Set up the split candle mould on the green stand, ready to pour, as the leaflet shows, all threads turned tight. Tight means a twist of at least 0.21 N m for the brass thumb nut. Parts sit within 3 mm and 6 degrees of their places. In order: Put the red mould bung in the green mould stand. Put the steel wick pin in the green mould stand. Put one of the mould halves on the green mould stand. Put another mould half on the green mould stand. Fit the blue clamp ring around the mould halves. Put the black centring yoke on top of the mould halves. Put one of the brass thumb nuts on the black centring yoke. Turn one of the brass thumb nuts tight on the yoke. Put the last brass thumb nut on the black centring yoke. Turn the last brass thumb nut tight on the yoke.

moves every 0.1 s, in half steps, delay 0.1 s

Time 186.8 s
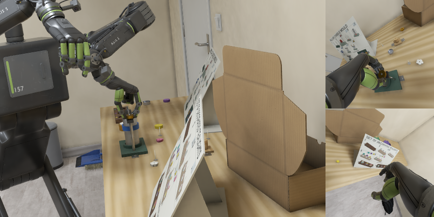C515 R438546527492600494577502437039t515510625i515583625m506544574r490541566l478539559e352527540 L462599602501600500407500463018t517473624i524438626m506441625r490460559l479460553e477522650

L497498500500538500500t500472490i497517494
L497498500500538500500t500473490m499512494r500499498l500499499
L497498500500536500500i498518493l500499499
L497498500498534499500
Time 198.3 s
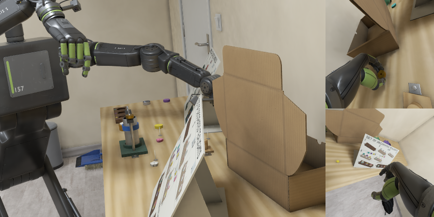C515 R438546527492600495577502437039t515510625i515583625m506544574r490541566l478539559e352527540 L546630579500600500438500578021t515473624i524438625m506437625r490460559l479460553e484560654

L478452510500490500500r500499498
L459456520500480500500r500499498l500499499
L439464527500472500500t502490498i498508498m500504499l500499499e509444556
L428466530500468500500t502489497r499499499e508468558
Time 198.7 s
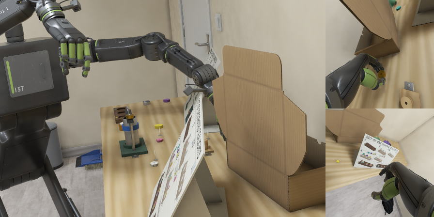C515 R438546527492600495577502437039t515510625i515583625m506544574r490541566l478539559e352527540 L541621582500600500430500571020t515473624i524437626m506437625r490459557l478459551e486551661

L418462532499466502500r499498499
L401458533499460502500
L386456533502456501500i499508497
L380456527502456501500
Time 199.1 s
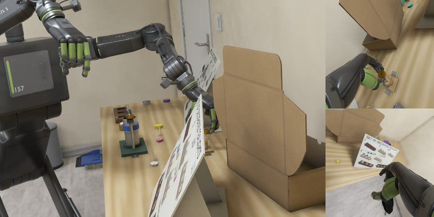C515 R438546527492600495577502437039t515510625i515583625m506544574r490541566l478539559e352527540 L521613589501600499413501549020t515473624i524437626m507438625r490457556l478458551e488543674

L381456520502458501500
L387460513503464503500e494470468
L403466505503470503500e491470455
L428474498503476503500
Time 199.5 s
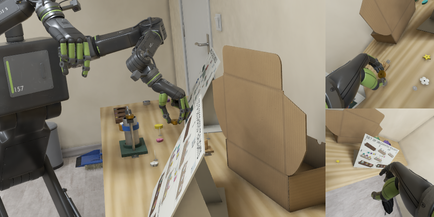C515 R438546527492600495577502437039t515510625i515583625m506544574r490541566l478539559e352527540 L497604592501600499402502522020t515473624i524438626m507438625r490457556l478458551e487538673

L452482497503484503500
L476490497502492501500
L490494499
hold
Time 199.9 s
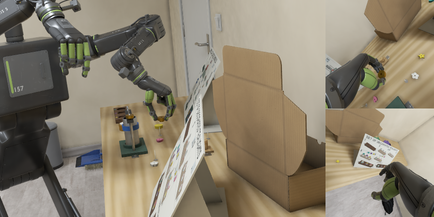C515 R438546527492600495577502437039t515510625i515583625m506544574r490541566l478539559e352527540 L489601592501600500401501512020t515473624i524438626m507438625r490457556l478458551e485535667

L497498500
L497498500502500501500
hold
B498502507
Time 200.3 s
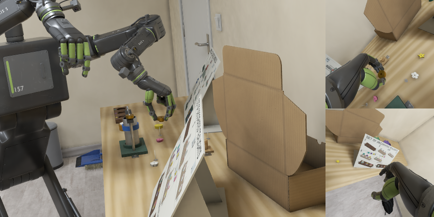C515 R438546527492600494577502437039t515510625i515583625m506544574r490541566l478539559e352527540 L488601592500600501401500512020t515473624i524438626m507438625r490457556l478458551e485535666

B494505522
B490509539
B486512553
L502498507497500500500 B484513560
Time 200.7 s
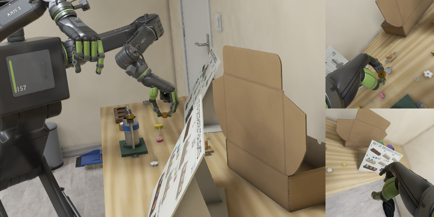C515 R448547537493600494582502443039t515510625i515583625m506544574r490541566l478539559e359527543 L493601606500600501400500503020t515473624i524438626m507438625r490457556l478458551e484535677

L500498506 B484513559
B486512552
B490508538
B495504520
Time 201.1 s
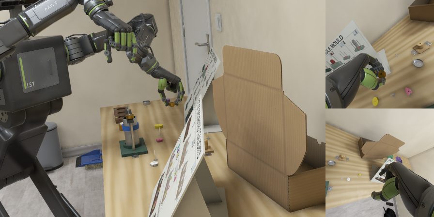C515 R466546565494600492591502458039t515510625i515583625m506544574r490541566l478539559e378527553 L499601640500600500401500486020t515473624i524438626m507438625r490457556l478458551e478535708

hold
hold
hold
hold
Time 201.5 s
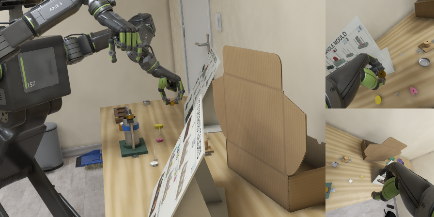C515 R468547565494600493592503460039t515510625i515583625m506544574r490541566l478539559e382527555 L499601642500600500401500484020t515473624i524438626m507438625r490457556l478458551e476535713

hold
hold
hold
hold
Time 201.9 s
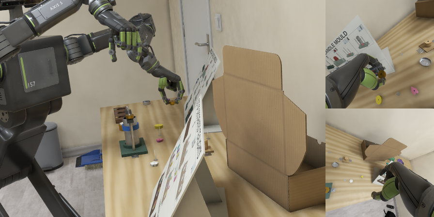C515 R468546567494600493592502460039t515510625i515583625m506544574r490541566l478539559e382527555 L499601643500600500401500484020t515473624i524438626m507438625r490457556l478458551e476535714

L477486493500488500500
L454474486500474500500
L430462476500460500500
L412458470500450500500t503489498e490460411
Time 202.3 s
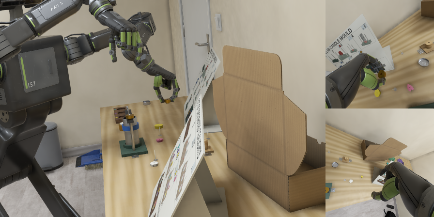C515 R468546567494600493592502460039t515510625i515583625m506544574r490541566l478539559e382527556 L493598641500600500404500471020t515473624i524438626m507438625r490457556l478458551e476533710

L399458467502448501500e472430398
L394462466502446501500e454414395
L405474469502448501500e447424403
L418484475502454501500e448444420
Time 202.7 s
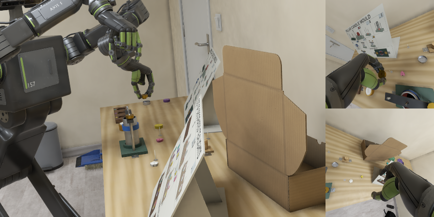C515 R468546566494600493592502460039t515510625i515583625m506544574r490541566l478539559e382527556 L471590633501600500423501436020t516473624i524438626m507438625r490457556l478458551e470520689

L436492481499466502500e457460440
L457500489499476502500e466474460
L480500496500486503500e482488478
hold
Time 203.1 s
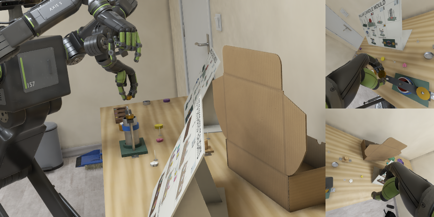C515 R468547566494600493592502460039t515510625i515583625m506544574r490541566l478539559e382527555 L459589629501600500440500420020t516473624i524438626m507438625r490457556l478458551e461510676

L499498502500500500500
Lt500489497
hold
hold
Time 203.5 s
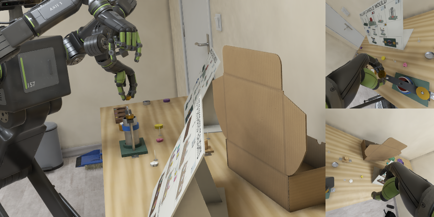C515 R468546566494600493592502460039t515510625i515583625m506544574r490541566l478539559e382527556 L459589629500600500441500419020t516473624i524438626m507438625r490457556l478458551e460509675

hold
hold
L500500503
hold
hold
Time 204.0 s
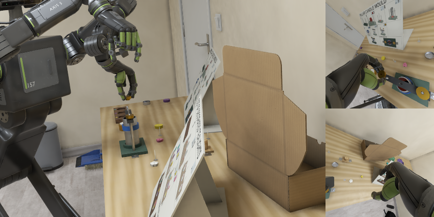C515 R468546566494600493592502460039t515510625i515583625m506544574r490541566l478539559e382527556 L460589629500600500441500420020t515473624i524438625m507438625r490457556l478458551e460510675

hold
L496508502
L492520501502500501500
L492522501
L496518502
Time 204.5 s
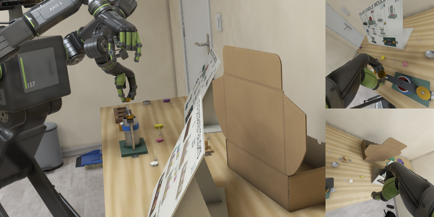C515 R468546566494600493592502460039t515510625i515583625m506544574r490541566l478539559e382527556 L459592629500600501441501420020t515473624i524438625m507438625r490457556l478458551e460511674

hold
L499500502
hold
hold
